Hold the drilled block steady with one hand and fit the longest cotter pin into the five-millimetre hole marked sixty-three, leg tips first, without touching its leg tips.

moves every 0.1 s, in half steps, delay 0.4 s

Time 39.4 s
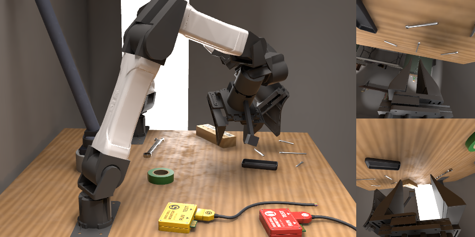C515 R534594553474578557407496463068 L570599586568572487517502599018

R496504509502496504500
hold
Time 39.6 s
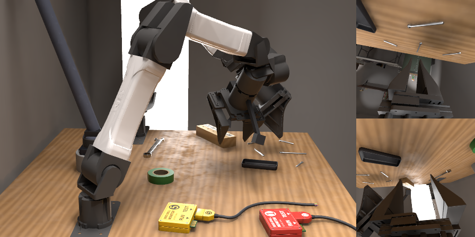C515 R534594557470577556411499454068 L572600585569571489515501599018

hold
L535512503504498491500
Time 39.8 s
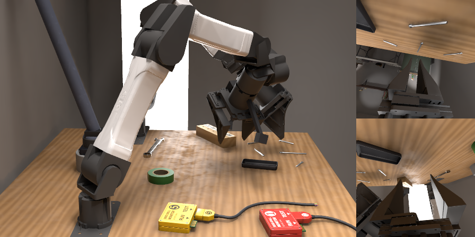C515 R534594558468577555413499451068 L572601585570571490514501599018

L553530511508498489500
L552558517510498490500
L536578521511498495500
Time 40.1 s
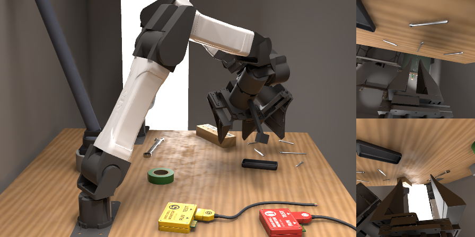C515 R534594559468577555413499450068 L572600585570571490514501599018

L521574522508498499500
L508562520507498500500
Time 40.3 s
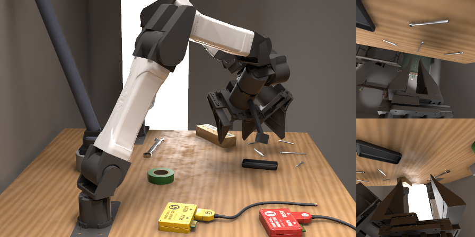C515 R534594559468577555413499450068 L573600585570570490514501599018

L498548516506498502500
hold
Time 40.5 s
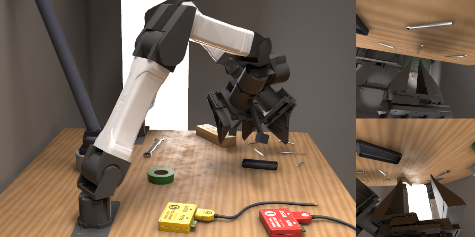C515 R534594559468577555413499450068 L576605585571570492514498599018

hold
L502528511504498501482
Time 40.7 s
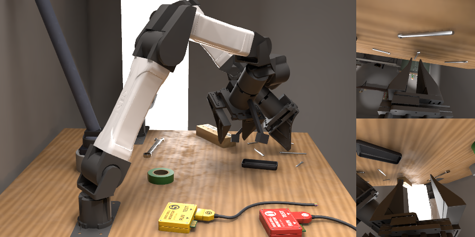C515 R534594559468577555413499450068 L578609586571570493513497599018

hold
hold
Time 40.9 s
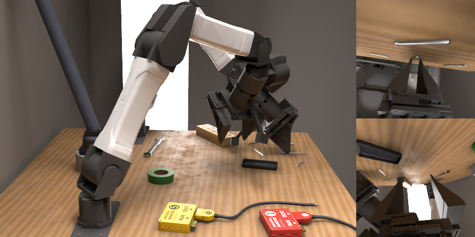C515 R534594559468577555413499450068 L577611587571570493513496599018

hold
hold
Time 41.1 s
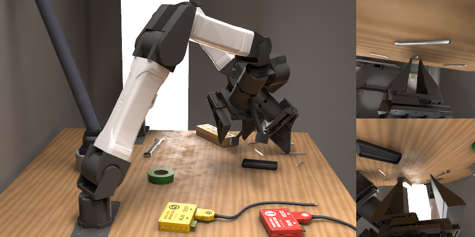C515 R534594559468577555413499450068 L577611587571570493513497599016

hold
L472486522496492519500
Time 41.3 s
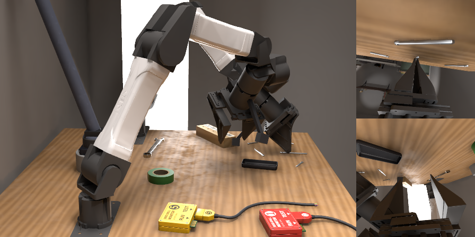C515 R534594559468577555413499450068 L578611586572569493513497599003

L449450527485486534500
L416426541473474555500
L391408549461464568500
L384400547453456572500
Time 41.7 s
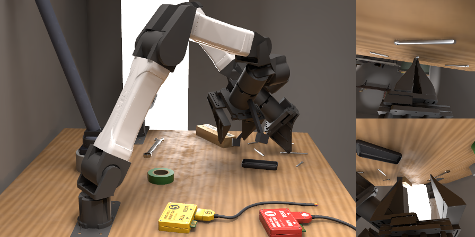C515 R534594559468577555413499450068 L578611586572569493513497599003

R495504511 L378410543449452574500
R502506531505500504500 L374428538449448577500
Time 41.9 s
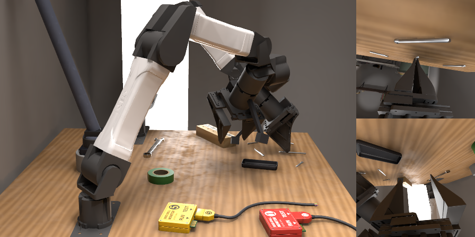C515 R534594559468577555413499450068 L576610588568573493511499599003

R510510554509502504500 L375438533449444577500
R515514582514502505500 L384442527450442573500
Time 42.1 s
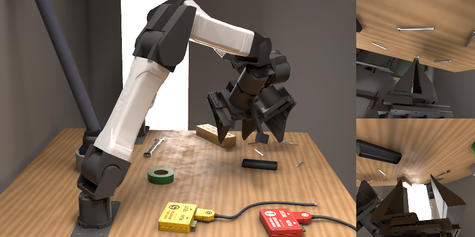C515 R534594559468577555413499450068 L572603592560580492502508600003

R516518601517502507500 L395442523449438567500
R513522613519502508500 L400450522449436564500
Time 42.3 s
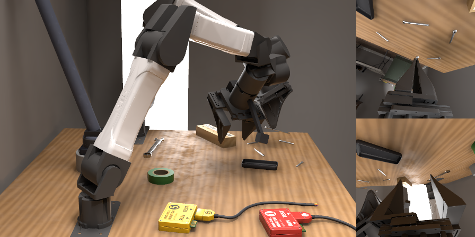C515 R534594559468577555413499450068 L567596596549586488489519598003

R512522617519500511500 L403458519450432563500
R509524620519500511500 L409462516451432558500
